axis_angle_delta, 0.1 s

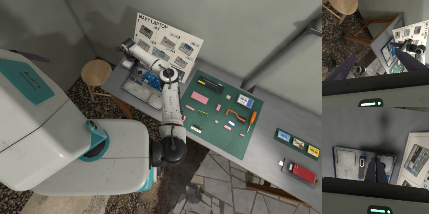R 581 -51 28, 0 0 -100, 85 -53 0, 4. L 445 368 261, 29 -60 -74, 47 -59 66, 128. Base. Camera 22 -188 940, 32 -3 -95, -2 -100 3

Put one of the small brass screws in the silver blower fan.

right position: 0.0 0.0 -0.3; gripper: 0.0
left position: 0.0 0.0 0.0
